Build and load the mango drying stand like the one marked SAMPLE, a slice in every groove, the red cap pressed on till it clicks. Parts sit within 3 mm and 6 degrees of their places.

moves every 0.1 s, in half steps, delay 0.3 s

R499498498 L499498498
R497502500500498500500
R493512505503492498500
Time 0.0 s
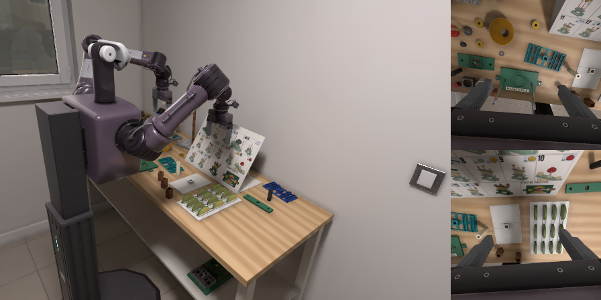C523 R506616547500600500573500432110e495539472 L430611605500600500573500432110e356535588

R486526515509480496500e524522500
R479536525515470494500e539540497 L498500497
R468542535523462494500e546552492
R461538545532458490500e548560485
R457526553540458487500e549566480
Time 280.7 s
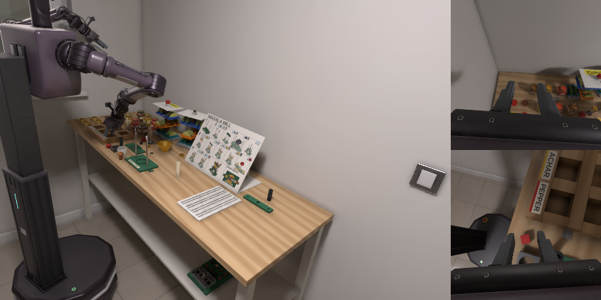C523 R348660631454587519540501591037e428568569 L311549735559562552566500425037e218533654

R500502497
hold
hold
hold
hold
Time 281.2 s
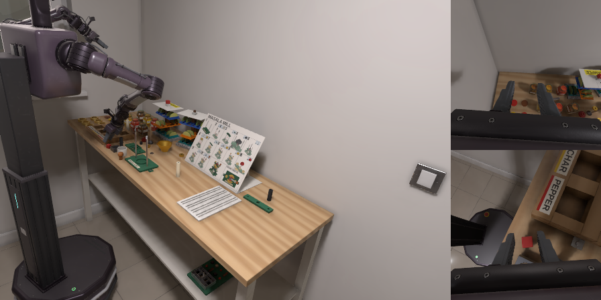C523 R346667630452586515530500595037e426571572 L312549735559562552566500425037e218533654

R502500496
R504500495
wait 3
R502504499502498499500
R503514498502494499500
R503528498
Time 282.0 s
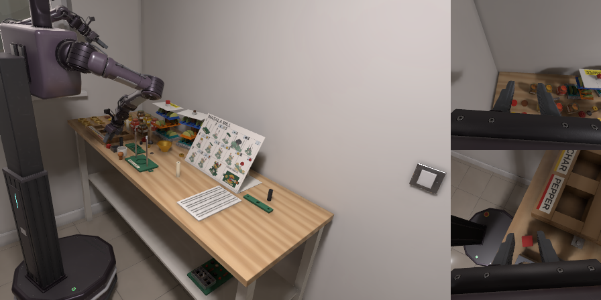C523 R347668629452586515530500595037e426571571 L312549735559562552566500425037e218533654

R503536498500498500500
R500530497
R500520497
R500510497
hold
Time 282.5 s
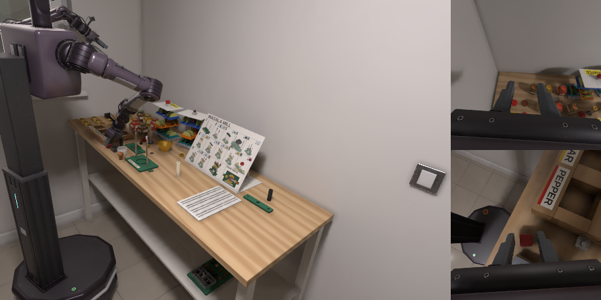C523 R347674630452587514527500596037e424573573 L312549735559562552566500425037e218533654

hold
R502498496500500500464
hold
hold
hold
hold
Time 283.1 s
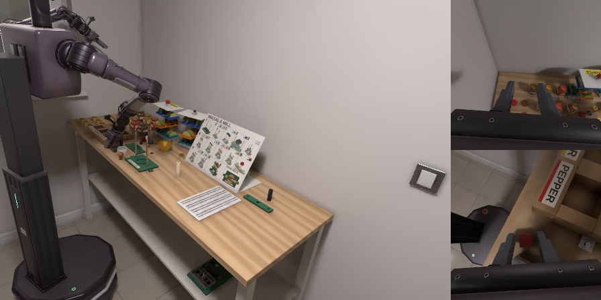C523 R347676630452587514527500596037e423575573 L312549735559562552566500425037e218533654

hold
hold
hold
R499488498
R499474498e506482505
R502450499
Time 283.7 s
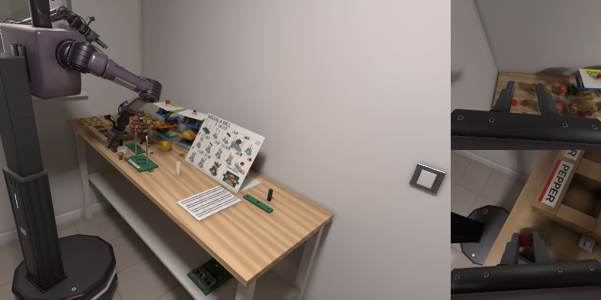C523 R347676630452587514527500596021e423575573 L312549735559562552566500425037e218533654

R500428497500502500500
R500410497500506500500
R502402499500510500500
R508408501500518500500e523460484
R518424504500524500500e522464479
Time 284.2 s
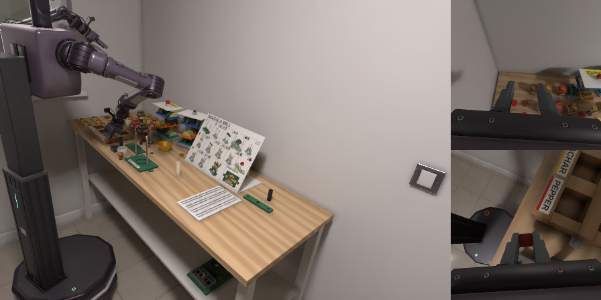C523 R347663630452587515529500596021e426569572 L312549735559562552566500425037e218533654

R544438513498530501500
R568450520498534501500
R586458525500536500500
R595464526502538499500
R597466526501538502500
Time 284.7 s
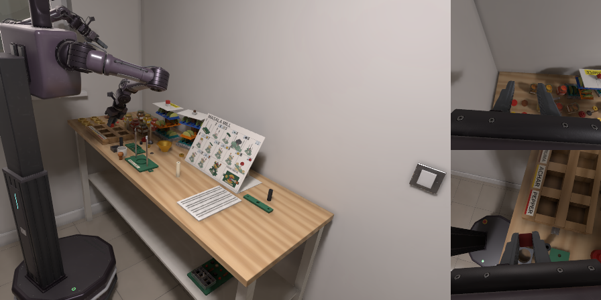C523 R354642632457587524549500587021e433559565 L311549735559562552566500425037e218533654

R597466526500536500500
R597466526500536500500e508478470
R597466526500536500500e507476473
R597466526502536499500e505480479
R597466526502536499500
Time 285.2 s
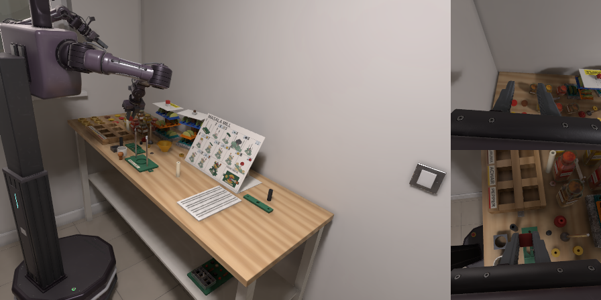C523 R380632640468587538576500565021e438553551 L312549735559562552566500425037e218533654

R597466526500538500500
R598464524500538500500
R598466524500536500500
R598466524500536500500
R596466525500536500500
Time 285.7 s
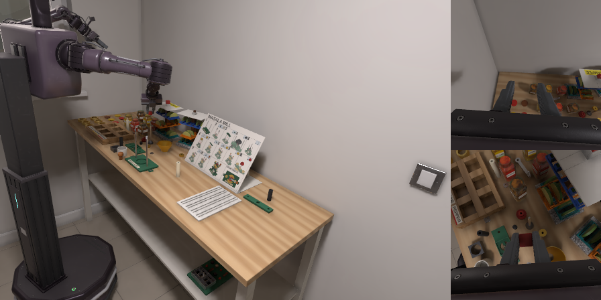C523 R407623648483587547594500534021e439548544 L312549735559562552566500425037e218533654

R598464524500538497500e500482520
R598466524500538497500
R598464524500536500500
R597464522500536500500
R597466522502536499500
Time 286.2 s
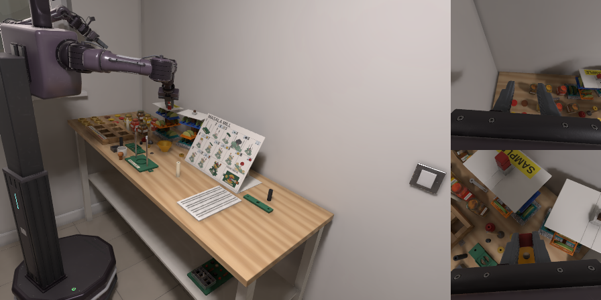C523 R435614655501587550600500499021e440545545 L312549735559562552566500425037e218533653

R590468519502534499500
R580474516500532500500
R560492511499528498500
R537510508500524497500
R517520500502518499500
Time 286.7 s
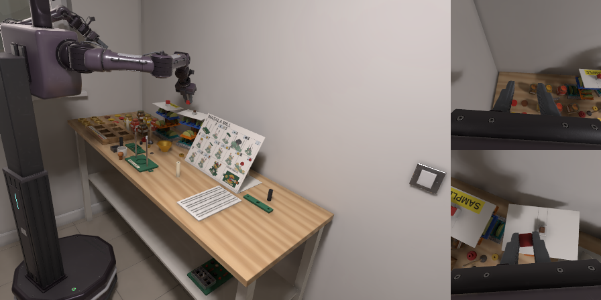C523 R461605661516587547594500467021e439542553 L312549735559562552566500425037e218533653

R505520497500512500500
R501512494
hold
hold
hold
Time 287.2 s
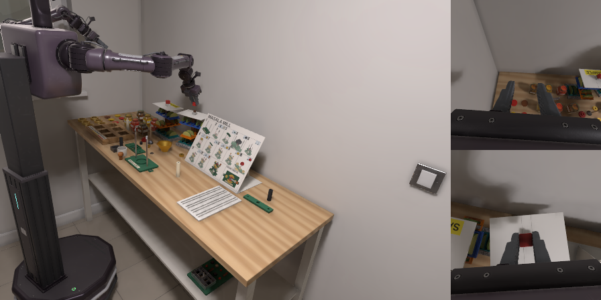C523 R468608663525587543587500451021e437543559 L312549735559562552566500425037e218533653

hold
R499498498
hold
R498498497
R498498497
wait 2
R500508497
R502518496
R501524494
R501524494e497506507
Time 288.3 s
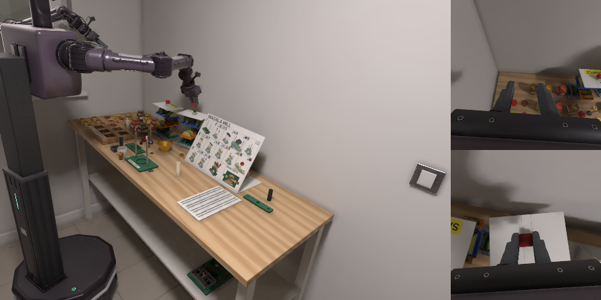C523 R468609663525587543587500451021e437543559 L312549735559562552566500425037e218533653

R502520496e497502507
R500514497503500500500
R498514497
R498512497500500500500
R500512497
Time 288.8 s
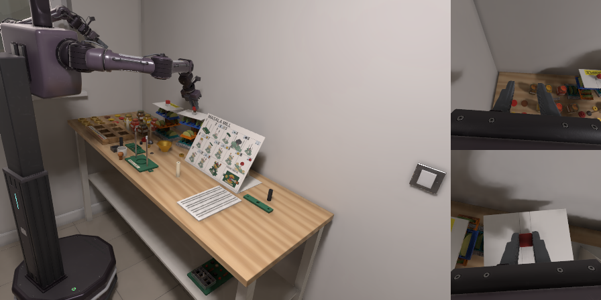C523 R469615663525587543587500451021e437544559 L312549735559562552566500425037e218533653

R500512497
R498512497
R499516496
R499522496
R499526496
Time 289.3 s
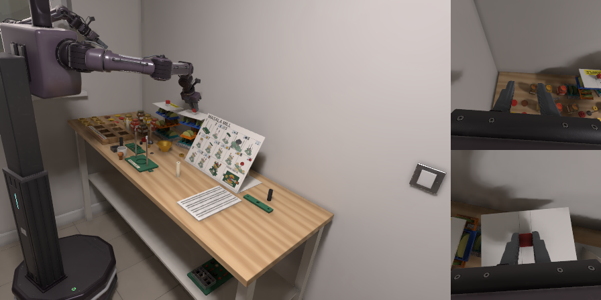C523 R469618663525586544587500450021e437546559 L312549735559562552566500425037e218533653

R499528496
R499532496
hold
hold
R499524496
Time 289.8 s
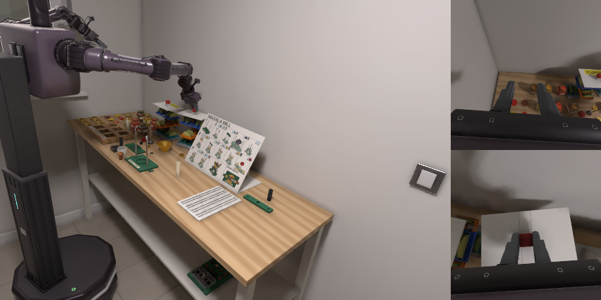C523 R469618663526585545587500450021e437547559 L311549735559562552566500425037e218533654

R499516496
R499506496
R499500496498500501515
R499498496
hold
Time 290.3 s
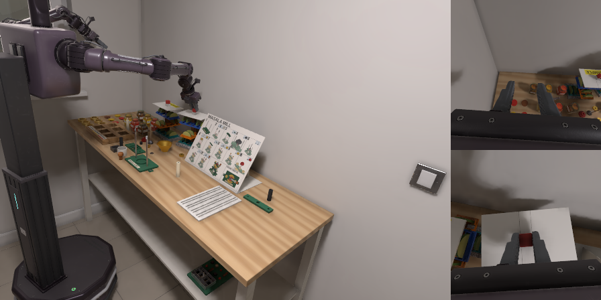C523 R469618663525586544587500450021e437547559 L312549735559562552566500425037e219533654

hold
hold
hold
hold
R499486498
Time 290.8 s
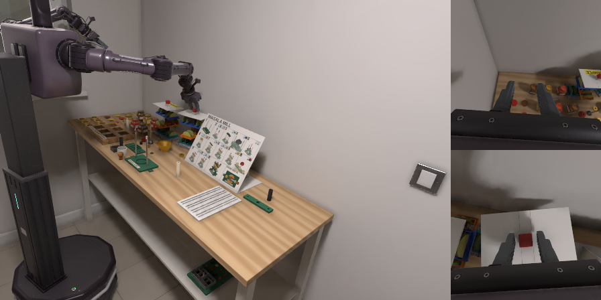C523 R469618663525586544587500450036e437546559 L312549735559562552566500425037e218533653

R500476500
R501472502
R501474502
R500482500
hold
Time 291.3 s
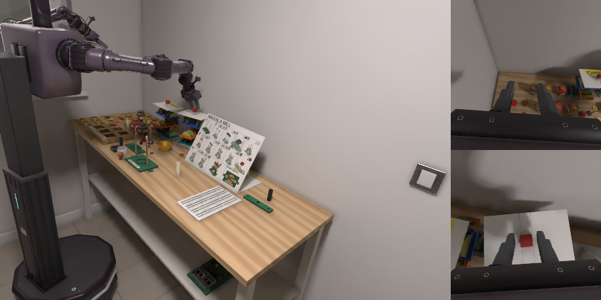C523 R469614663525586544587500450036e437545559 L312549735559562552566500425037e218533653

hold
R500500497500500500465
hold
hold
hold
hold
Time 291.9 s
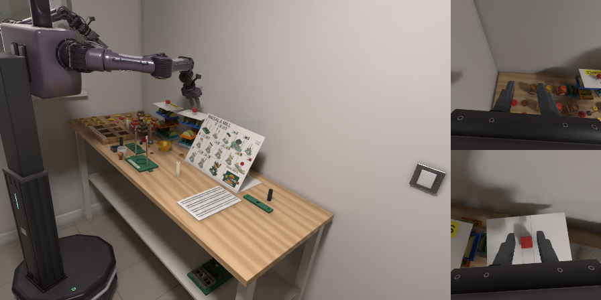C523 R469612664525586544587500450036e437544560 L312549735559562552566500425037e218533653

hold
hold
hold
hold
hold
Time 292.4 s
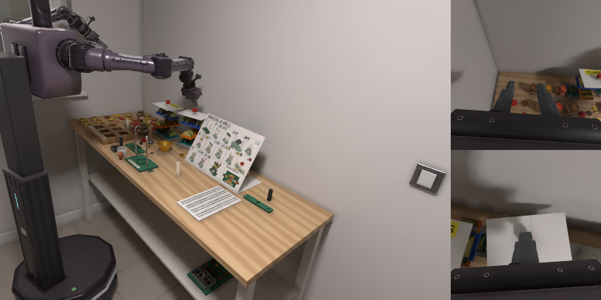C523 R469612664525586544587500450000e437544560 L312549735559562552566500425037e218533653

R498502497
R498504497
R500508497
R500510497
R498512497
R498512497
R499518496
R499524496
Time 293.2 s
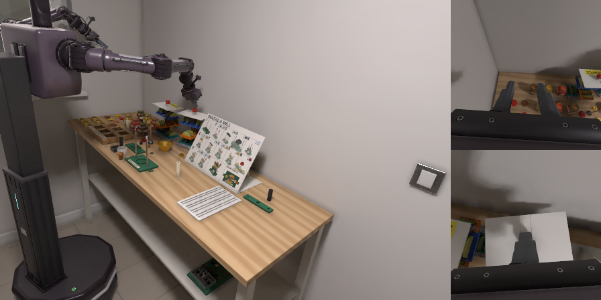C523 R469614664525586544587500450000e437545560 L312549735559562552566500425037e218533653

R499530496
R499536496
R499542496
R499548496
R499550496
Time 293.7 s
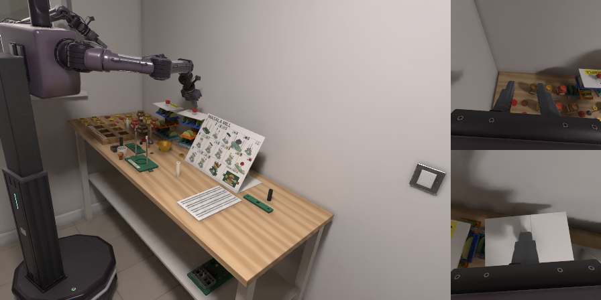C523 R469614664526585545587500450000e437546560 L311549735559562552566500425037e218533654

R499554496e496508518
hold
hold
R499554496492498506500
hold
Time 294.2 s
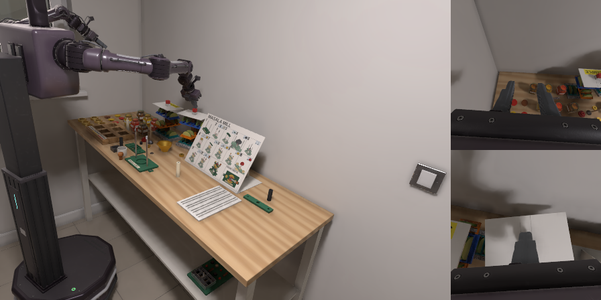C523 R469614664527584547587500450000e437545560 L311549734559562552566500425037e219533654

hold
R499556496
R499558496
R499562496
hold
R499564496
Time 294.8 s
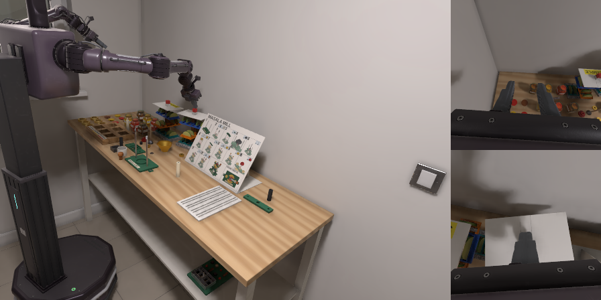C523 R469614664527585546587500450000e437545560 L311549734559562552566500425037e219533654

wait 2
R499554496
R499544496
R498530497
R498516497
R498500497
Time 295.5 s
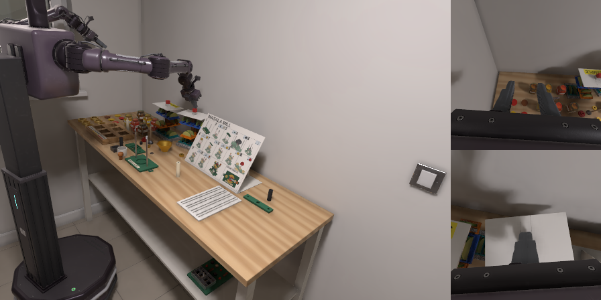C523 R469614664527584546587500450000e437545560 L311549734559562552566500425037e219533654

R497482495
R494460487
R487444475
R477448457
R469462443
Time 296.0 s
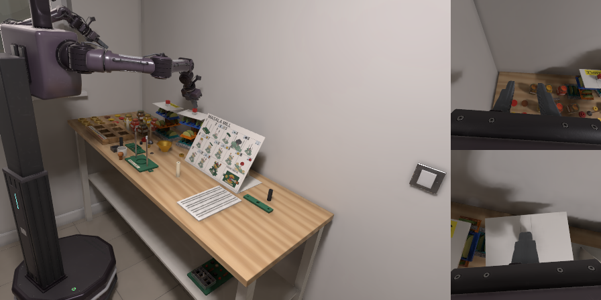C523 R469612664524587543587500451000e437543559 L312549736559562552566500425037e219534654

R463484428e510492439
R455502416
R451512410
R453512410500500500540
R458508420500500500540
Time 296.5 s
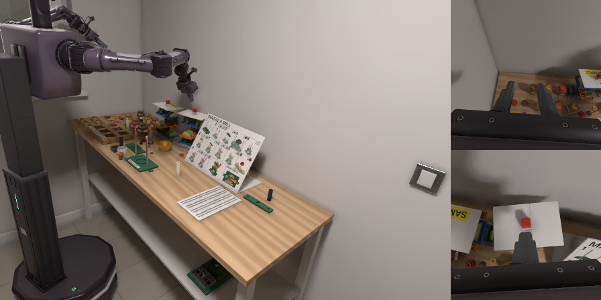C523 R463602652525586544587500451000e439540547 L311549735559562552566500425037e218533653

R461508432500500500540
R472506454498500501540
R486504473498500501540
R494502487500500500538
hold
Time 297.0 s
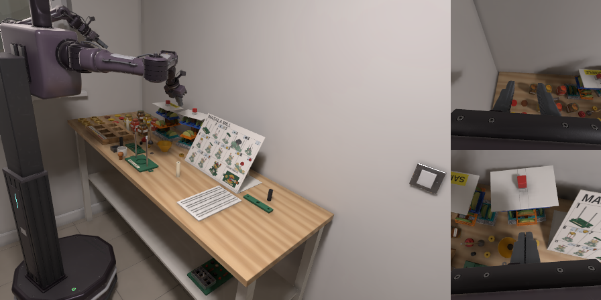C523 R450604630525586544587500450008e438542525 L312549735559562552566500425037e218533653

hold
hold
hold
hold
hold
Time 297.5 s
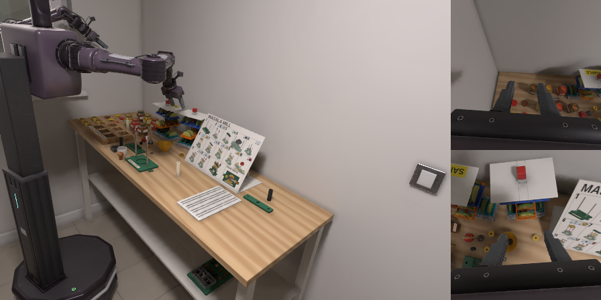C523 R448605627525586544587500450060e438542522 L312549735559562552566500425037e218533654

hold
hold
hold
hold
hold
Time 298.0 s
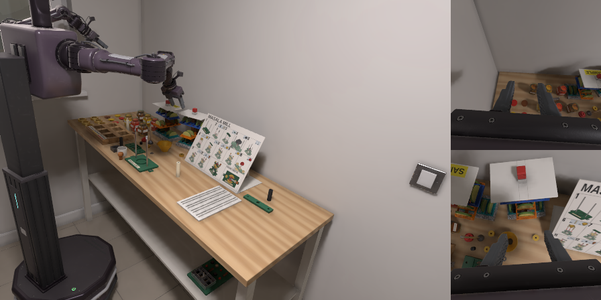C523 R448605626525586544587500450060e438542522 L312549735559562552566500425037e218533654

hold
hold
hold
hold
hold
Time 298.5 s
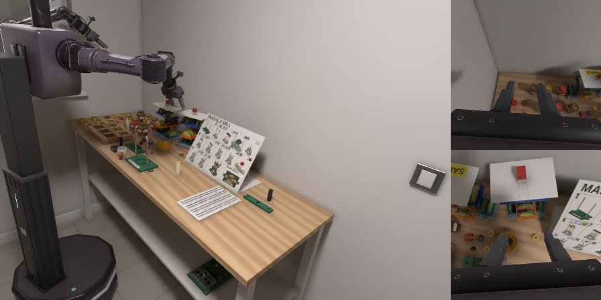C523 R448605627525586544587500450060e438542522 L312549735559562552566500425037e218533654

done
